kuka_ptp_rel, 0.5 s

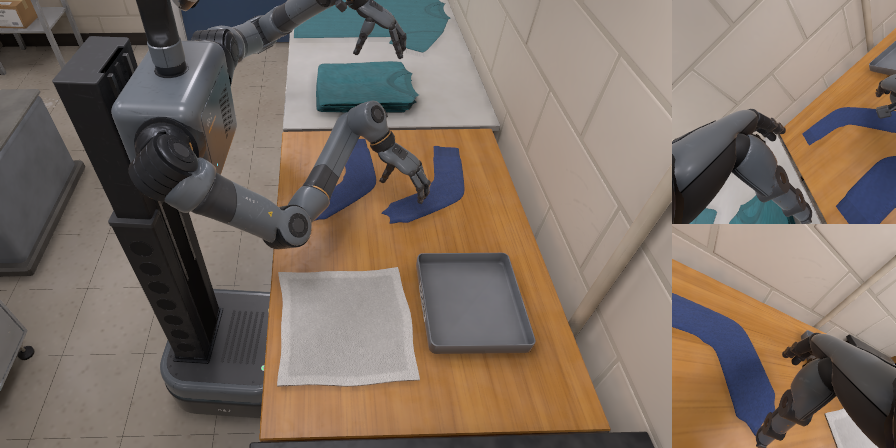R joints 45 1 -55 83 -1 -103 85, 564 89 952, 2 -2 -100, 92 -39 3, 96, tips 17 -13 122, 29 106 123, 6 107 125, -18 107 121. L joints 7 68 22 131 69 -96 32, 479 371 1183, 0 0 -100, -100 0 0, 96, tips 17 13 122, 29 -106 123, 6 -107 125, -18 -107 121. Torso joints 704. Base. Camera 448 -893 1855, -5 68 -74, 100 7 0

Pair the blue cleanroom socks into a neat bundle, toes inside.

R: PTP_REL {A1 0.53, A2 -1.09, A3 -0.30, A4 -1.40, A5 1.11, A6 -2.50, A7 4.74}
L: PTP_REL {A1 -0.06, A2 -0.04, A3 0.02, A4 0.04, A5 -0.04, A6 0.02, A7 -0.01}
